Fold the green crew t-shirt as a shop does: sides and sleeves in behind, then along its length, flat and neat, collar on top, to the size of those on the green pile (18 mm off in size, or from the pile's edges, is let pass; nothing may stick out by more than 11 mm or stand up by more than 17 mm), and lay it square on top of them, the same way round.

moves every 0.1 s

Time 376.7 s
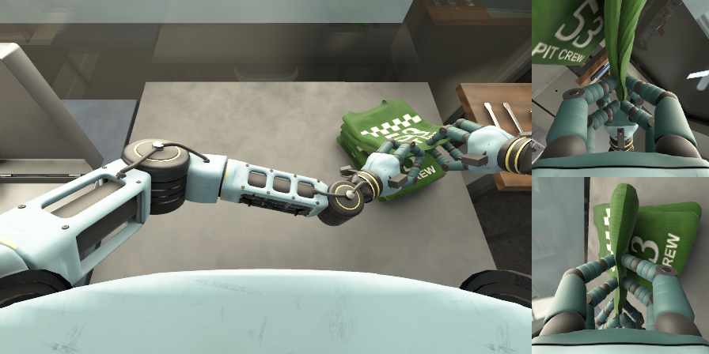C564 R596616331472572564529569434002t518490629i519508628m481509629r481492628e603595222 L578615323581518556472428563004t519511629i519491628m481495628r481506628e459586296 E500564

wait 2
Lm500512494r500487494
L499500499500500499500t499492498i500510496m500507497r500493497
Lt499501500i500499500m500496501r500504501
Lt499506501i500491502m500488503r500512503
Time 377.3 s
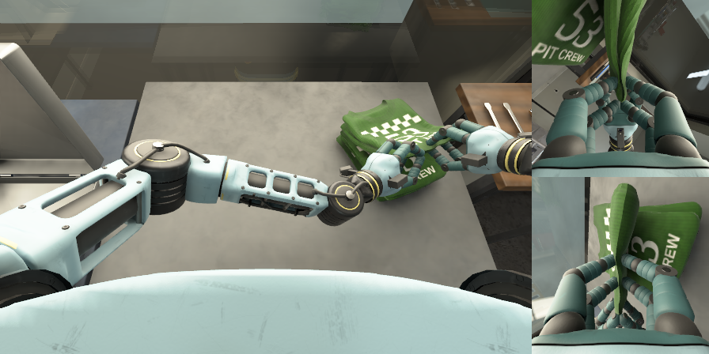C564 R596616331472572564529570434002t518490629i519508628m481509629r481492628e602596222 L578616323581518556472428563005t519512630i519490629m481494628r481507628e459586296 E500564

Lt500507501i500490502m500488503r500512503
Lt500506501i500491502
Lt500503501i500496501
Lt500503500i500497500m500496500r500504500
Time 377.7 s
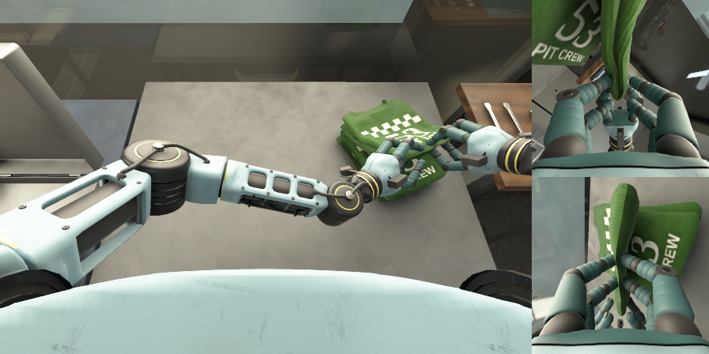C564 R596616331472572564529570434002t518490629i519508628m481509629r481492628e602596222 L578616323581518556472428563023t519520631i519480631m481482631r481519631e459586296 E500564

Li500498500r500503500
L499500498t500503500i500496500m500495500r500505500
Li500497500
Lt500504500i500496500m500495500r500505500
L499500499r500503500
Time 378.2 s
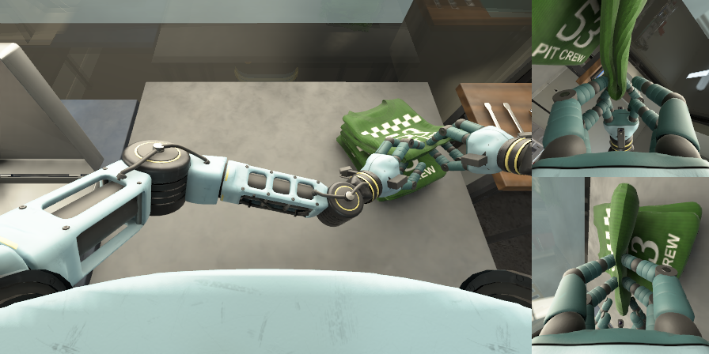C564 R596616331472572564529570434002t518490629i519508628m481509629r481492628e602596222 L578616323581518556472428564030t519523631i519477631m481477631r481523631e459586296 E500564

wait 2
Lt500503500i500497500m500497500r500503500
hold
L498499499
hold
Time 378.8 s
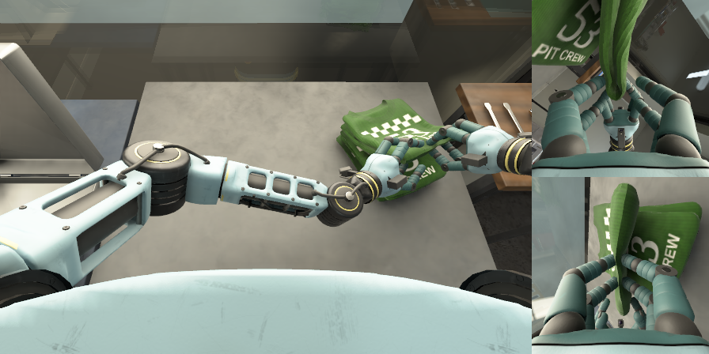C564 R596616331472572564529570434002t518490629i519508628m481509629r481492628e602596222 L577616323581518556472428564039t519528631i519473631m481472631r481528631e459586296 E500564

Lt500501500i500498500m500498500r500502500
L497499498500499501500
L494499497501499501500t500503500i500497500m500497500r500503500
L490499495t500502500m500498500r500502500
L486498494502499502500t500503500i500497500m500497500r500503500
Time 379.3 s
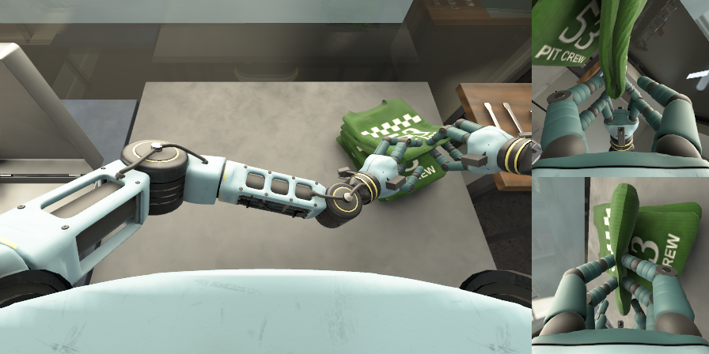C564 R596617331472572564529570434002t518490629i519508628m481509629r481492628e602596222 L576616322581518556472427563044t519530631i519470631m481470631r481530631e458586296 E500564

L482498493502499502500r500502500
L480498492502499502500t500503500i500497500m500497500r500503500
L479498492502499501500
L478497491502499501500t500503500i500497500m500497500r500503500
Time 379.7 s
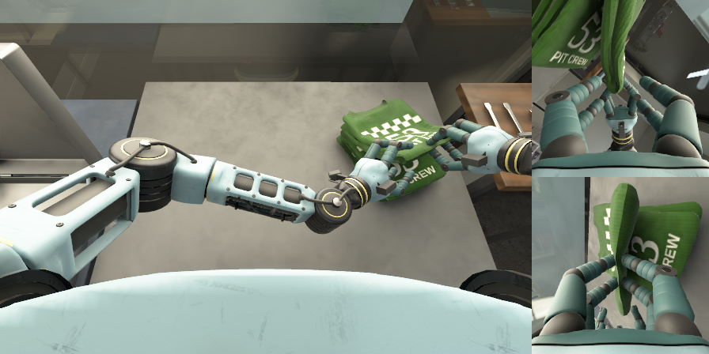C564 R596616331472572564529570434002t518490629i519508628m481509629r481492628e602596222 L570616320579519558473426561049t519533631i519468631m481467631r481533631e453586297 E500564

L479498492502499502500
L479498493503500502500t500503500i500497500m500497500r500503500
L480499496503504505500t500502500
L479499500504509509500t500502500i500497500m500497500r500503500e479479516
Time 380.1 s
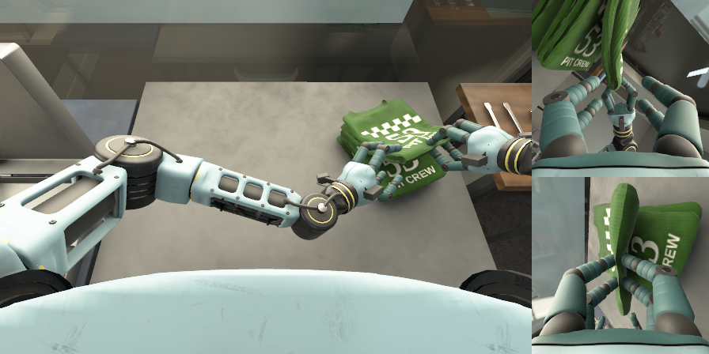C564 R596616331472572564529570434002t518490629i519508628m481509629r481492628e602596222 L564615318579519558475423559055t519536631i519465631m481465631r481535631e447586299 E500564

L477500505505513512500e476469521
L475500510505515513500t500503500i500497500m500497500r500503500
L473500514505515514500t500502500
L472500518505515514500t500503500i500497500m500497500r500503500
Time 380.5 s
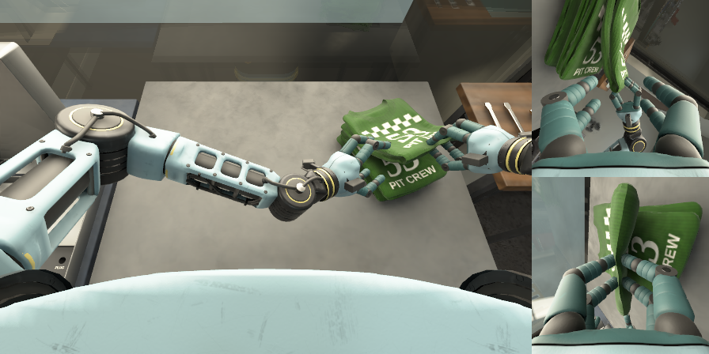C564 R596616331472572564529570434002t518490629i519508628m481509629r481492628e603596222 L556615320584528547495418557060t519538631i519462631m481462631r481538631e438575305 E500564

L471500521505515514500
L471501524505516514500t500503500i500497500m500497500r500503500
L473500525505516514500
L474500526504515514500t500503500i500497500m500497500r500503500
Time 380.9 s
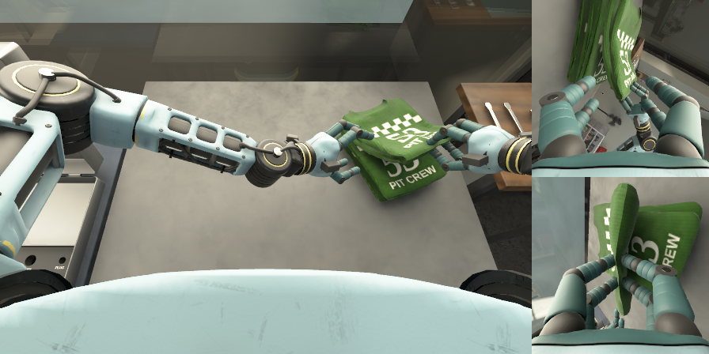C564 R596616331472572564529570434002t518490629i519508628m481509629r481492628e603596222 L548616327586539534518416551066t519541631i519459631m481459631r481541631e431561309 E500564

L477501527505515514500t500502500
L481501526505514514500t500502500i500497500m500497500r500503500
L485501527505511513500
L489501527505506512500t500502500i500497500m500497500r500503500
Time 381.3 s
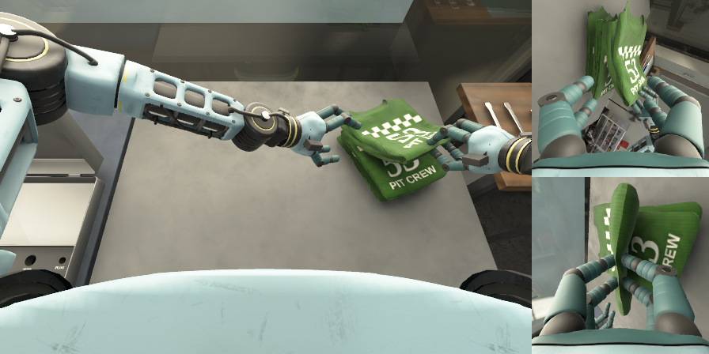C564 R596616331472572564529570434002t518490629i519508628m481509629r481492628e603596222 L541617336583550523538418542071t519543631i519457631m481457631r481543631e431549311 E500564

L492503529505503511500i500498500m500498500r500502500
L495504531505501511500t500502500i500498500m500498500r500502500
L497504532506501511500t500502500i500498500r500502500
L499504532506500511500t500503500i500497500m500498500r500503500
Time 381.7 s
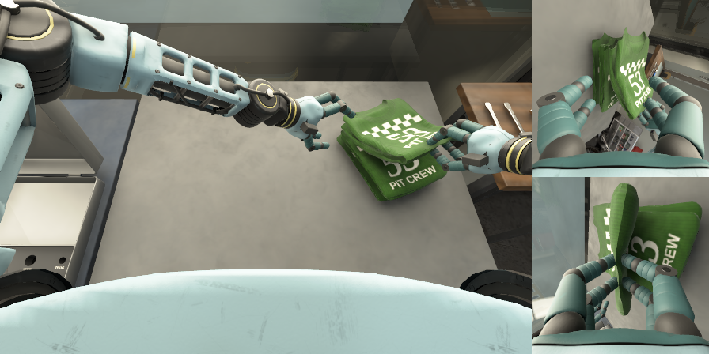C564 R596616331472572564529570434002t518490629i519508628m481509629r481492628e603596222 L539618346578559523549421536075t519546631i519455631m481455631r481545631e438541311 E500564

L500504530506501511500t500502500i500498500m500498500r500502500
L501503526506500511500t500502500i500497500m500497500r500503500
L501502520506501510500i500498500r500502500
L501501514506500510500
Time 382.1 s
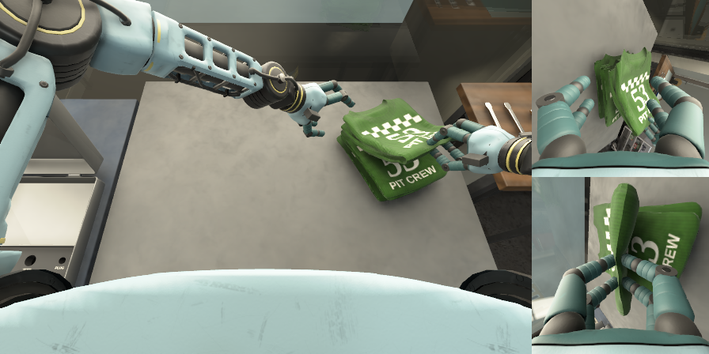C564 R596616331472572564529570434002t518490629i519508628m481509629r481492628e603595222 L540620355570566527559425531080t519548631i519452631m481452631r481548631e448537310 E500564

L500500508504500507500
hold
hold
hold
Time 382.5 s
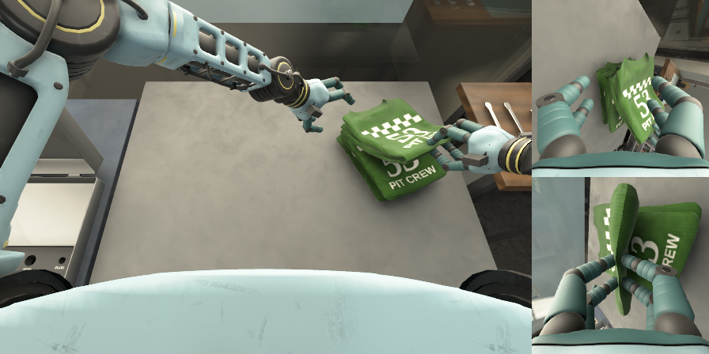C564 R596616331472572564529570434002t518490629i519508628m481509629r481492628e602596222 L540620357566569529563428528080t519548631i519452631m481452631r481548631e453534309 E500564

hold
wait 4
L500500499t500498500i500503500m500503500r500497500
L500501500t500493500i500510500m500511500r500490500
L500502501t500495500i500505500m500506500r500495500
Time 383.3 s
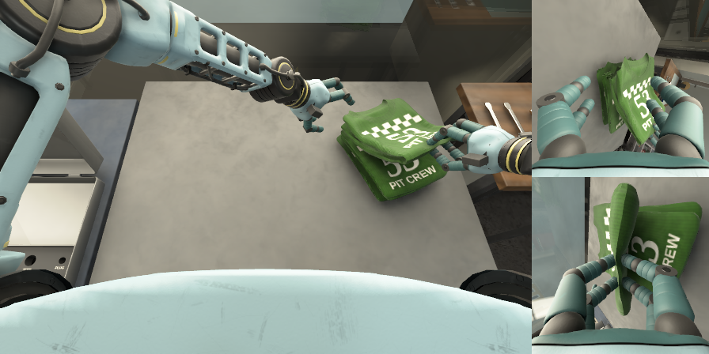C564 R596616331472572564529570434002t518490629i519508628m481509629r481492628e603596222 L540620357566569529563428528075t519546631i519455631m481455631r481545631e453534309 E500564

L500503502t500495500i500505500m500505500r500495500
L500505503t500498500m500502500
L501507504t500494500i500509500m500510500r500491500
L501508504i500505500m500505500r500495500
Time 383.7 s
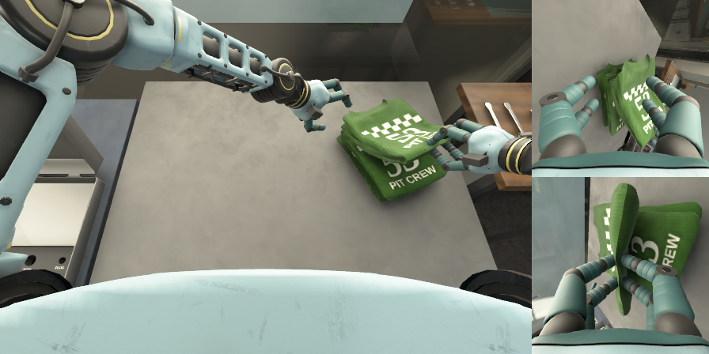C564 R596616331472572564529570434002t518490629i519508628m481509629r481492628e603596222 L540622359566569529563428528064t519540631i519460631m481461631r481540631e454536310 E500564

L501510505t500498500
L501511506501500499500t500492500i500511499m500510499r500489499
L501512507t500495500i500505500m500505500r500495500
L502511507t500495500i500504500r500496500
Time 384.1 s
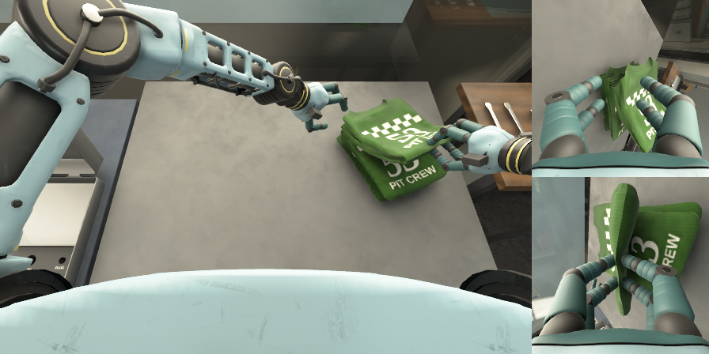C564 R596616331472572564529570434002t518490629i519508628m481509629r481492628e603595222 L541626361567569529563427528048t519533631i519469631m481470631r481531631e454541310 E500564

L502511506t500496499i500506499m500505499r500494499
L503511506t500491498i500514497m500513497r500486497
L503510506t500495500i500504500m500504500r500496500
L503509505t500500501
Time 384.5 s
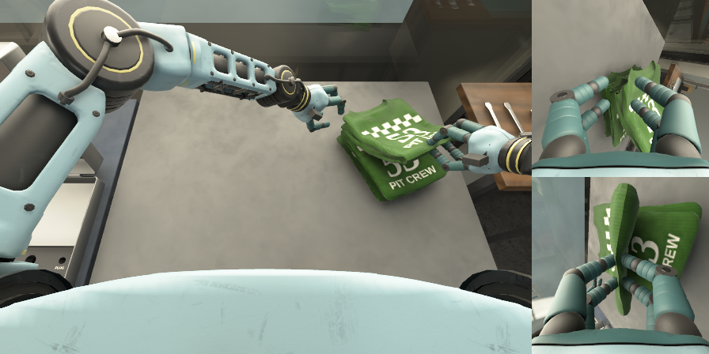C564 R596616331472572564529570434002t518490629i519508628m481509629r481492628e603595222 L542630363567569529563427528032t519526630i519478630m481477629r481522630e456546310 E500564

L503507504t500496500i500505500m500505500r500495500
L504505504501500499500t500498500i500502500m500502500r500498500
L505504503t500493499i500510498m500509498r500490498
L506504503t500499500i500501500m500501500r500499500
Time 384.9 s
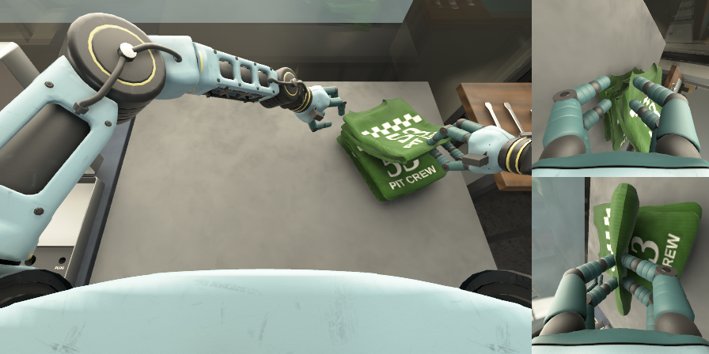C564 R596616331472572564529570434002t518490629i519508628m481509629r481492628e603596222 L544632365567568529562427527027t519523630i519480630m481480630r481520630e458550309 E500564

L507504503t500501501i500498501m500498501r500502501
L507503503t500501501i500495502r500505502
L508503503t500501500i500498501m500498501r500502501
L507502503t500496499i500505499m500505499r500495499
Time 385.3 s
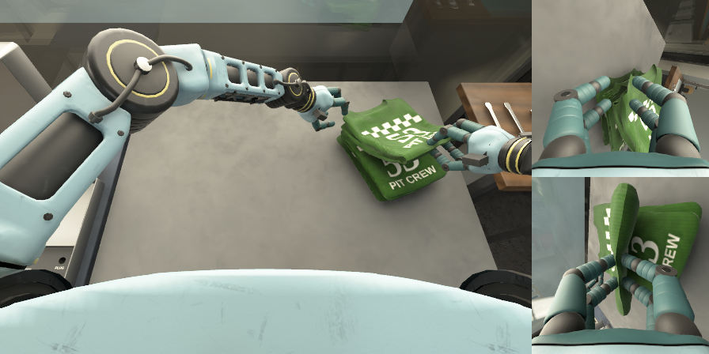C564 R596616331472572564529570434002t518490629i519508628m481509629r481492628e603595222 L546633366567568529562427527028t519523631i519478631m481479631r481522631e461554308 E500564

L506502502t500499500i500501500m500500501r500499500
L504501502t500496499i500506498m500505498r500494498
L502501501t500500501i500498501m500498501r500502501
L501500500
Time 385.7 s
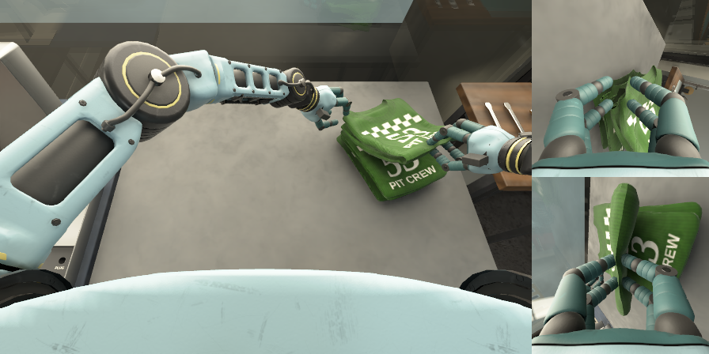C564 R596616331472572564529570434002t518490629i519508628m481509629r481492628e602596222 L548634368567568529562427527021t519520630i519482630m481482630r481518630e463556307 E500564

Li500497501r500503501
hold
hold
hold
L499499502500499500500e501507499
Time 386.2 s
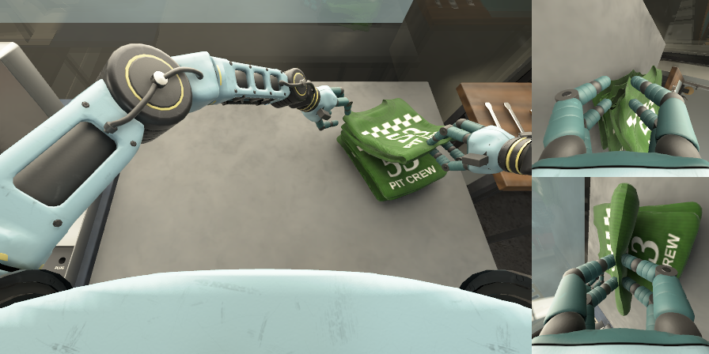C564 R596616331472572564529570434002t518490629i519508628m481509629r481492628e602596222 L549634368567568529562427527026t519521631i519479631m481479631r481521631e464556307 E500564

L499499504500498499500
L499499506501497499500
L499499506501497499500
L500499506501497499500
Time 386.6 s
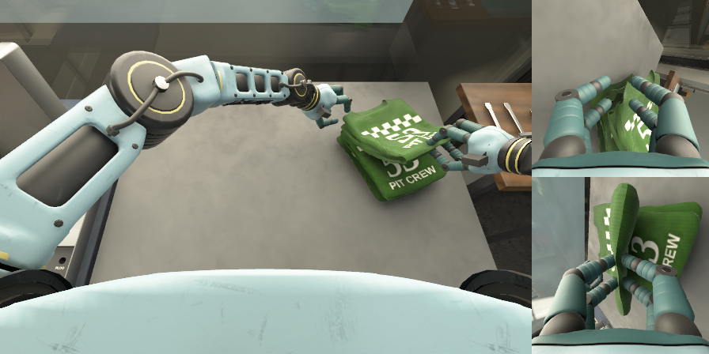C564 R596616331472572564529570434002t518490629i519508628m481509629r481492628e602596222 L549635370567567532561426528026t519521631i519479631m481479631r481521631e464558306 E500564

L501499505501497499500
L502499505501497498500
L502499504501497498500
L503499503500497498500e504510496
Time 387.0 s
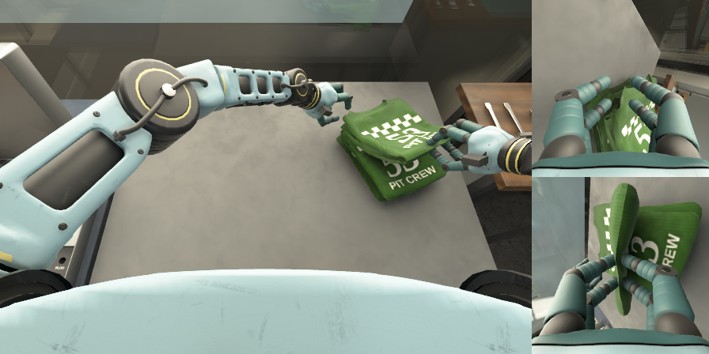C564 R596616331472572564529570434002t518490629i519508628m481509629r481492628e602596222 L549635372567566534559425530026t519521631i519479631m481479631r481521631e465560306 E500564

L504499502500497499500e505511495
L504499502e507511495
L505499503501498499500
L505500503
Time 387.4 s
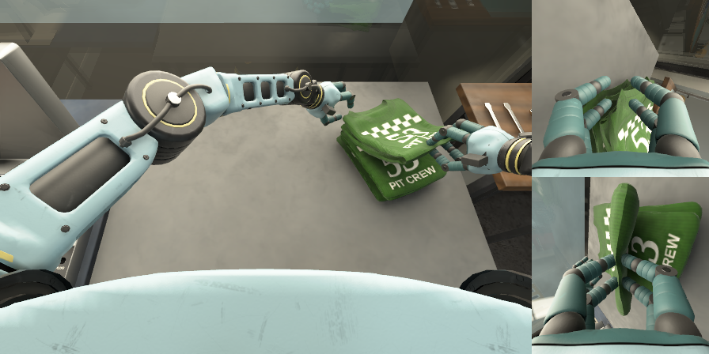C564 R596616331472572564529570434002t518490629i519508628m481509629r481492628e602596222 L551635373567565536557424531026t519521631i519479631m481479631r481521631e467563304 E500564

L505499503501498499500
L504499501
L503499501
L502499499500499500500
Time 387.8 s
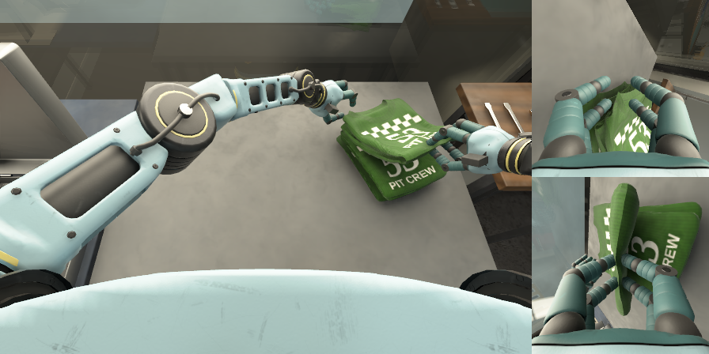C564 R596616331472572564529570434002t518490629i519508628m481509629r481492628e602596222 L553635374566565537557424532026t519521631i519479631m481479631r481521631e470566302 E500564

L502499498
L501498497
L501498496
L501498496500500501500e500501499
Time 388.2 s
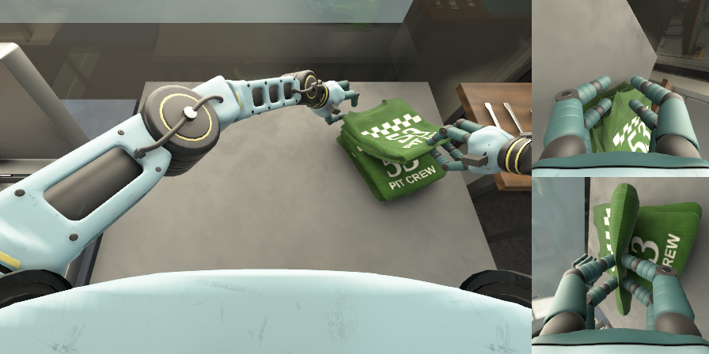C564 R596616331472572564529570434002t518490629i519508628m481509629r481492628e602596222 L554635374566565537557424532026t519521631i519479631m481479631r481521631e471566301 E500564

L501498495e499501500
L501498495e499502500
L500498495500502500500
L500497495
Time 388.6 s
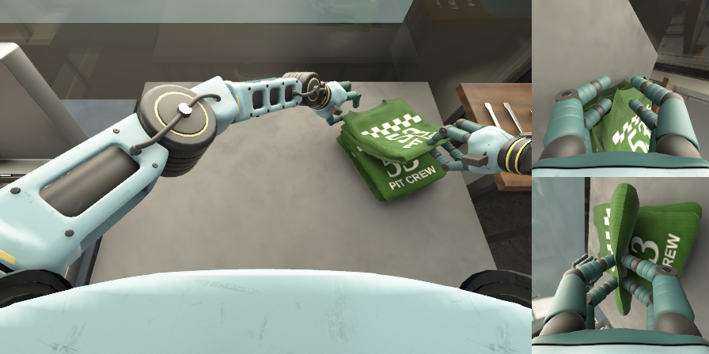C564 R596616331472572564529570434002t518490629i519508628m481509629r481492628e602596222 L555635373566566537558425532026t519521631i519479631m481479631r481521631e471566302 E500564

L500497495500503500500
L501497494500503500500
L501497494500503500500
hold
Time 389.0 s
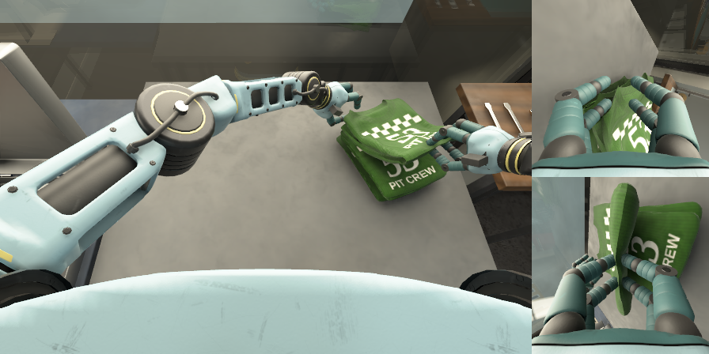C564 R596616331472572564529570434002t518490629i519508628m481509629r481492628e602596222 L555634372567566534559425530026t519521631i519479631m481479631r481521631e470566302 E500564

L500497495500502500500
L499497496500502500500
L499497496500502500500
L499498497
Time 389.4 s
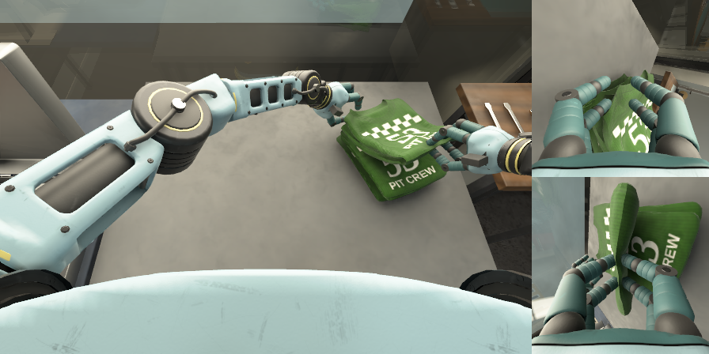C564 R596616331472572564529570434002t518490629i519508628m481509629r481492628e602596222 L556634371567566533559425529026t519521631i519479631m481479631r481521631e469566302 E500564

hold
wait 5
L498498498
hold
hold
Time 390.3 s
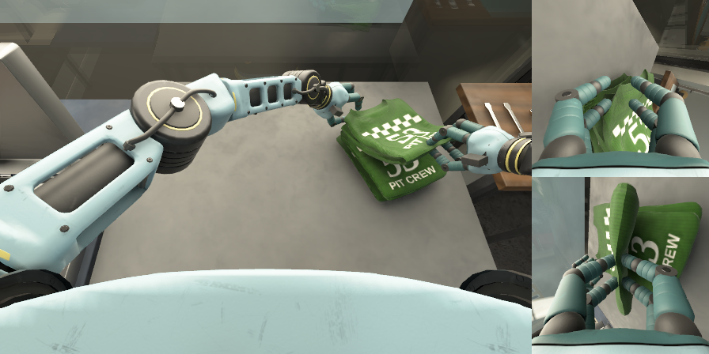C564 R596616331472572564529570434002t518490629i519508628m481509629r481492628e602596222 L556634370568566533559425529026t519521631i519479631m481479631r481521631e469566303 E500564

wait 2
Lt500498500i500501500m500502500r500499500
Lt500495498i500507498m500507498r500493498
Lt500497500i500502500m500502500r500498500
Lt500495499i500508498m500508498r500492498
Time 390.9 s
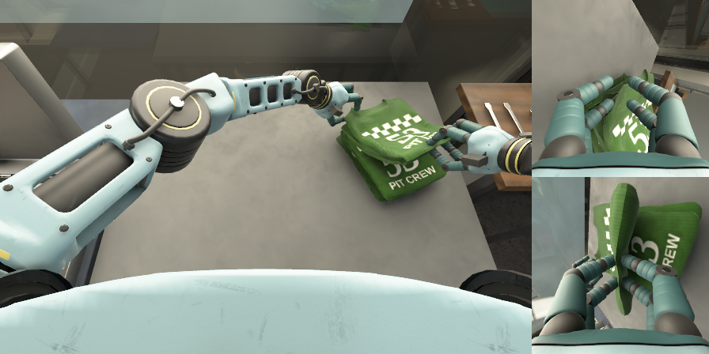C564 R596616331472572564529570434002t518490629i519508628m481509629r481492628e602596222 L556633371568566533559425529018t519517631i519483631m481483631r481517631e469565303 E500564

Lt500501500i500500501m500501500r500500501
Lt500495499i500508498m500508498r500492498
Lt500501501i500499501m500499501r500501501
Lt500496499i500505498m500505498r500495498
L499500498t500500501i500498501m500498501r500502501
L499501498t500497499i500505499m500504499r500495499
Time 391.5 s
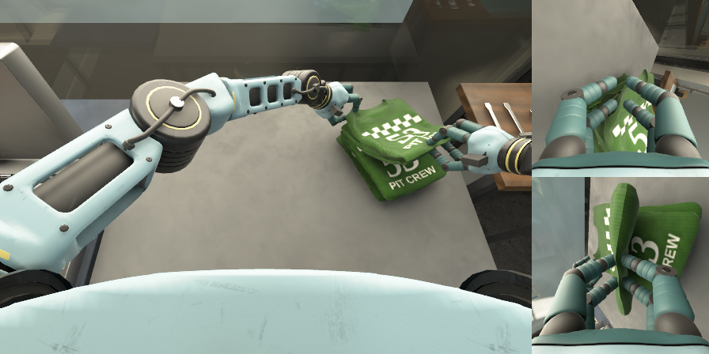C564 R596616331472572564529570434002t518490629i519508628m481509629r481492628e602596222 L556634371568566533559425529010t519514630i519488630m481488629r481512630e469565303 E500564

L499501498t500497501i500501502m500501502r500499502
L499501498t500497499i500503499m500503499r500497499
L499501497t500500501i500499501m500498501r500501501
Lt500498499i500504499m500503499r500496499
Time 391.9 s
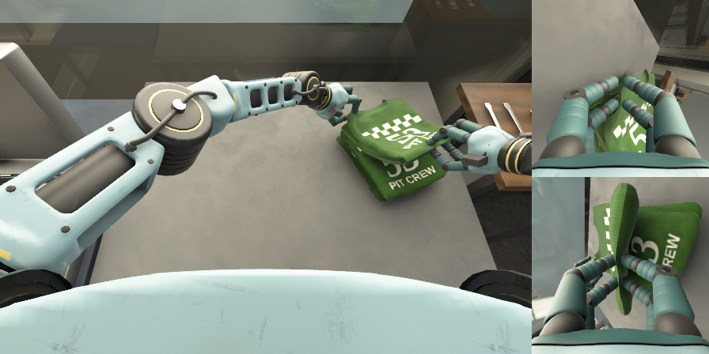C564 R596616331472572564529570434002t518490629i519508628m481509629r481492628e602596222 L556634370568566533559425529005t519511630i519490630m481490630r481510630e469566302 E500564

Lt500500501i500499501m500498501r500501501
Lt500497499i500504499m500504499r500496499
Lt500500501i500499501m500499501r500501501
L499500498t500498499i500503499m500503499r500497499
Lt500500501i500499501m500499501r500501501
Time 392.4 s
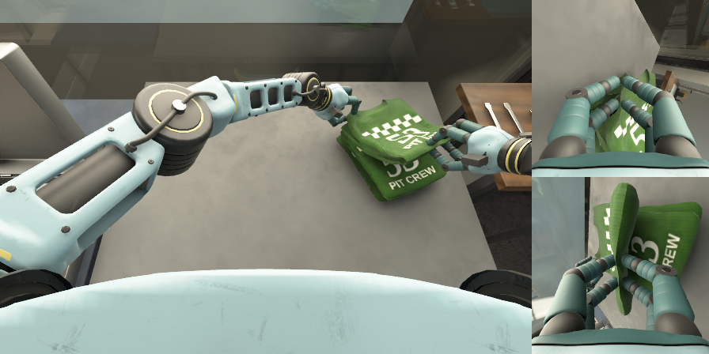C564 R596616331472572564529570434002t518490629i519508628m481509629r481492628e602596222 L556635370568566533559425529001t519509630i519492630m481491630r481508630e469566302 E500564

Lt500496501i500503501m500503501r500496501
Lt500496501i500503501
Lt500494500i500504500m500504500r500495500
Lt500493499i500506499m500506499r500493499
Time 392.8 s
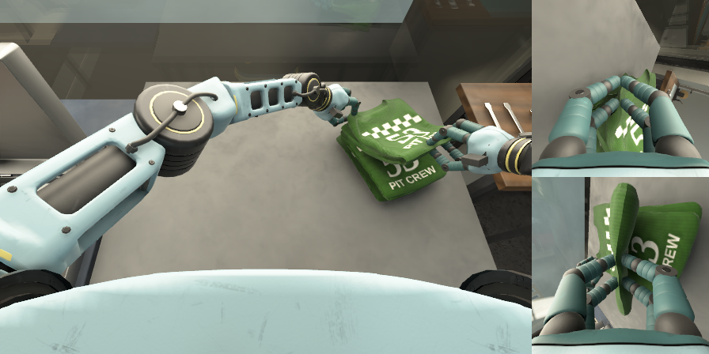C564 R596616331472572564529570434002t518490629i519508628m481509629r481492628e602596222 L556635370568566533559425529000t519506632i519493632m481491632r481507632e470567302 E500564

Li500507499m500507499r500493499
Lt500496499i500506499m500504499r500496499
Lt500492496i500511495m500512495r500488494
Lt500486493i500519490m500519490r500480489
Lt500483491i500523487m500524487r500476486
Li500523487
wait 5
R497499498 L496499498
R495499497 L494498497
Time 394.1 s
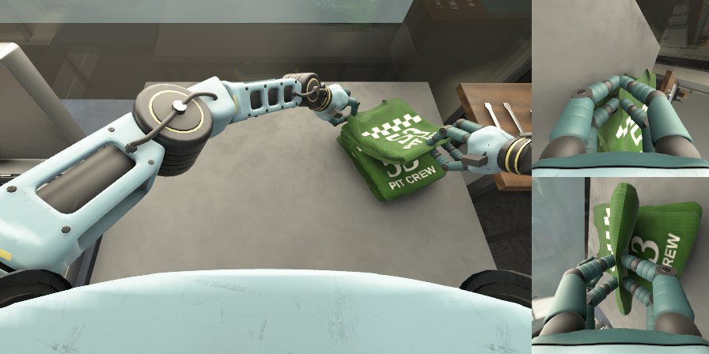C564 R595616331472572564529570434002t518490629i519508628m481509629r481492628e602596222 L555635370568566533559425529000t519504632i519494633m481491633r481507633e469567302 E500564

R494499497 L493498497
R493498497 L492498497
R494498498 L493499497
R494499498 L493499497
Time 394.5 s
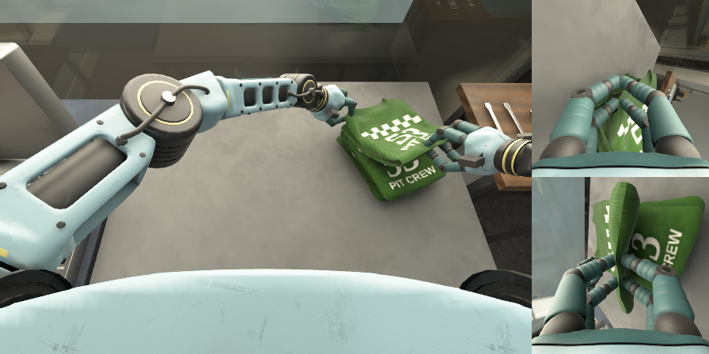C564 R594616330472572564529570434002t518490629i519507628m481509629r481492628e602596221 L554635370568566533559425529000t519504632i519494633m481491633r481507633e466565304 E500564

R495499498 L495498496
R495499498 L495498497
R496499498
R497499498 L496499498
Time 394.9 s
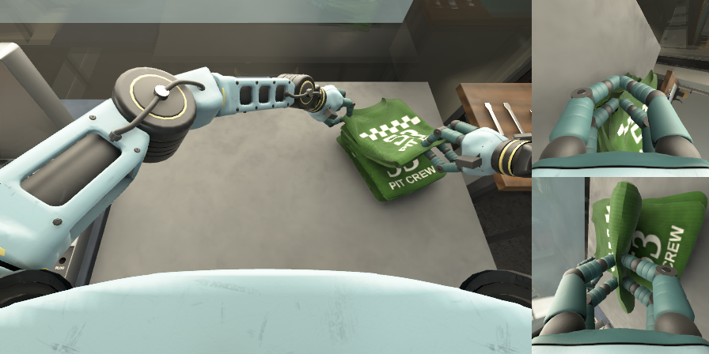C564 R592616330472572564529570434002t518490629i519507628m481509629r481492628e601596221 L552635369568566533559425529000t519504632i519494633m481491633r481507633e464563305 E500564

R497499498
L497499498
hold
hold
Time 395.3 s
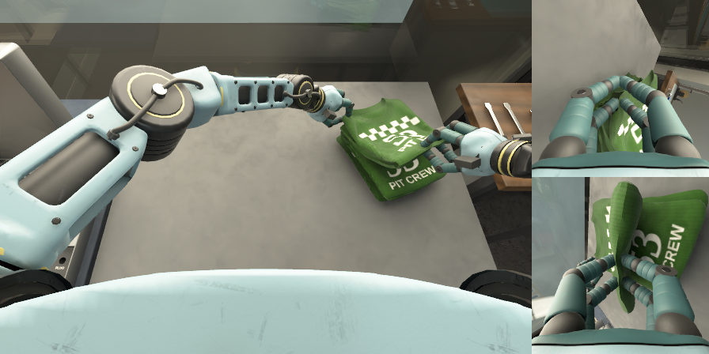C564 R592616330472572564529570434002t518490629i519507628m481509629r481492628e601596221 L552635369568566533559425529000t519504632i519494633m481491633r481507633e464563306 E500564

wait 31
L497499498
L495499497
L494499497
L494499497
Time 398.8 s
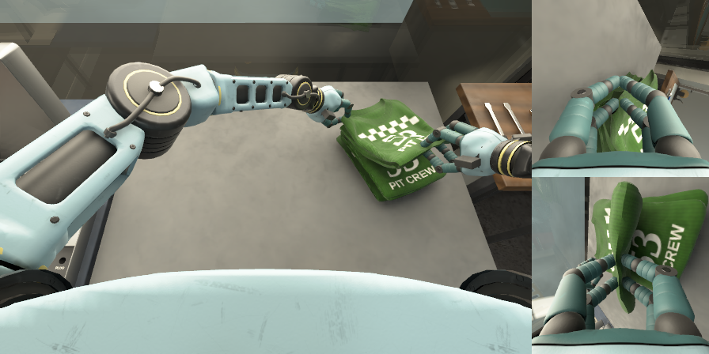C564 R592616330472572564529570434002t518490629i519507628m481509629r481492628e601596221 L551635369568566533559425529000t519504632i519494633m481491633r481507633e462562306 E500564

L495499497
L495499497
hold
L497499498
